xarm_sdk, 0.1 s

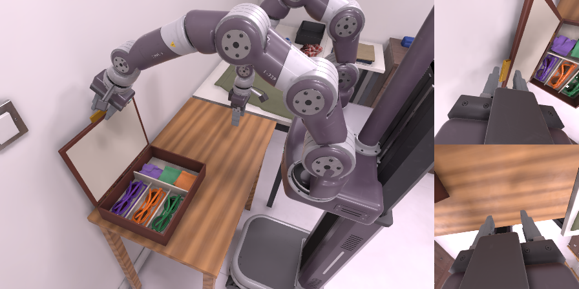R 355 -141 154, 1 0 -100, 0 -100 0, 59. L 665 216 336, 56 3 -83, -83 -4 -56, 33. Base. Camera 160 667 813, 23 -67 -70, -93 -37 5
right.set_servo_cartesian([355.2, -141.0, 153.8, -179.9, -0.4, -0.1])
right.set_gripper_position(532)
left.set_servo_cartesian([664.6, 216.5, 336.1, -145.7, -0.1, -87.1])
left.set_gripper_position(299)
base.move(0.0, 0.0, 0.0)

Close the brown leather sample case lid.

right.set_servo_cartesian([355.2, -141.2, 153.7, -179.9, -0.4, -0.1])
left.set_servo_cartesian([667.9, 217.1, 330.9, -145.5, -0.1, -87.1])
base.move(-0.1, 0.0, 0.0)
